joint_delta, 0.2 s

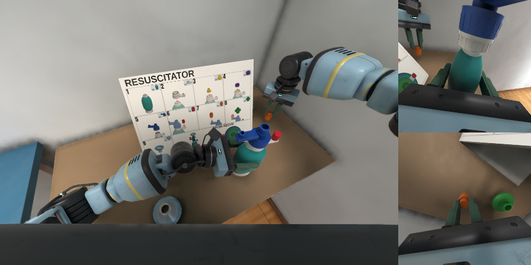R joints 117 31 -107 57 99 -74 56, 648 -302 75, 0 0 -100, 51 86 0, 20. L joints 62 16 -64 104 -109 27 -33, 417 -158 124, 13 -98 -17, -99 -13 0, 62. Torso joints 387. Base. Camera 195 0 541, 59 0 -81, 0 -100 0

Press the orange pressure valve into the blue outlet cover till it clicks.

R549524508570503458459492 L501499501501494502504497 T499 B500500500
